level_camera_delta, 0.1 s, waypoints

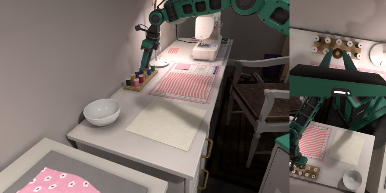R -35 391 996, -31 94 15, 43 0 90, 42. Camera 1241, -4 51 86, 100 8 0

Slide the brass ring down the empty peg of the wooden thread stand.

R500506500500500501490
